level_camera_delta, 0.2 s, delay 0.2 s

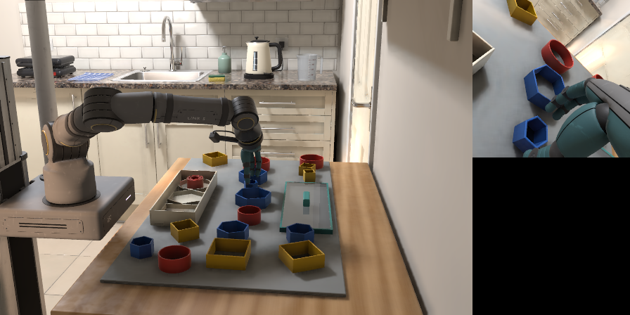R 33 435 1295, 0 100 0, 30 0 95, 50, tips 12 8 105, 18 71 105, 4 70 105. Base. Camera 487, 0 28 96, 100 1 0

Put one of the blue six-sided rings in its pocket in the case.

R500522501500499499491t500504500i500496500m500497500 B500500500
